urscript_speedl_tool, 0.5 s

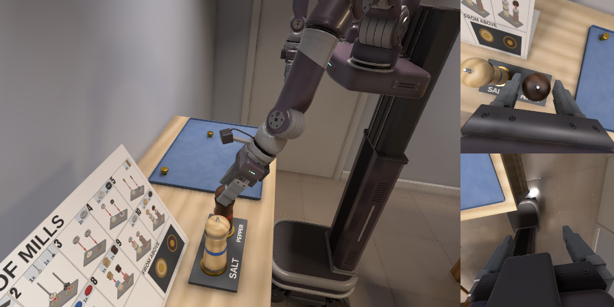R 286 367 1285, 0 100 0, 16 0 99, 94. L 22 442 549, -50 86 3, 7 0 100, 61. Base. Camera 1431, 4 52 85, 100 -8 0

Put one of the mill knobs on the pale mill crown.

speedl(in_tool([0.000, 0.000, 0.000, 0.00, 0.00, 0.00]), a=5) # right
rq_move(0) # right
speedl(in_tool([-0.002, 0.001, -0.034, 0.00, 0.00, 0.00]), a=5) # left
rq_move(89) # left
set_base([0.000, 0.000, 0.000])
